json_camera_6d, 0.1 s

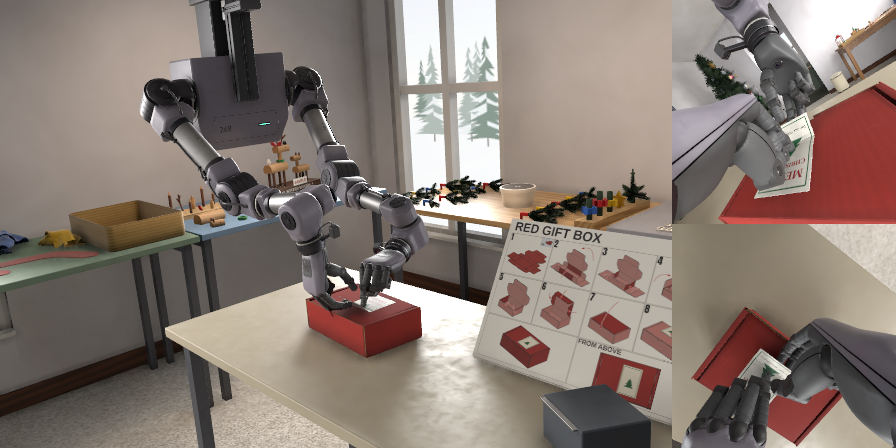R 29 159 1471, 72 44 54, -40 90 -20, 22, tips 15 29 124, 22 67 125, 5 66 126, -11 40 66, -27 38 59. L 69 178 1490, -23 96 -19, 56 29 78, 0, tips 21 -44 80, 20 -48 125, 5 -43 75, -11 -40 66, -27 -37 60. Base. Camera 1366, -9 -97 -23
{"right": {"position": [0.029, 0.159, 1.471], "rotation": [0.567, 0.073, -0.821, -0.400, 0.895, -0.196], "gripper": 0.022, "thumb": [0.015, 0.029, 0.124], "index": [0.022, 0.067, 0.125], "middle": [0.005, 0.066, 0.126], "ring": [-0.011, 0.040, 0.066], "little": [-0.027, 0.038, 0.059]}, "left": {"position": [0.069, 0.178, 1.490], "rotation": [-0.795, -0.072, 0.603, 0.562, 0.286, 0.776], "gripper": 0.000, "thumb": [0.021, -0.044, 0.080], "index": [0.020, -0.048, 0.125], "middle": [0.005, -0.043, 0.075], "ring": [-0.011, -0.040, 0.066], "little": [-0.027, -0.037, 0.060]}, "base": [0.000, 0.000, 0.000]}

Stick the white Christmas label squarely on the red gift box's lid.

{"right": {"position": [0.023, 0.160, 1.467], "rotation": [0.567, 0.072, -0.821, -0.401, 0.895, -0.198], "gripper": 0.020, "thumb": [0.015, 0.029, 0.124], "index": [0.022, 0.065, 0.125], "middle": [0.005, 0.063, 0.125], "ring": [-0.012, 0.040, 0.066], "little": [-0.027, 0.038, 0.059]}, "left": {"position": [0.070, 0.181, 1.493], "rotation": [-0.794, -0.073, 0.603, 0.564, 0.281, 0.777], "gripper": 0.000, "thumb": [0.021, -0.044, 0.080], "index": [0.021, -0.046, 0.124], "middle": [0.005, -0.043, 0.075], "ring": [-0.011, -0.040, 0.067], "little": [-0.027, -0.037, 0.060]}, "base": [0.000, 0.000, 0.000]}
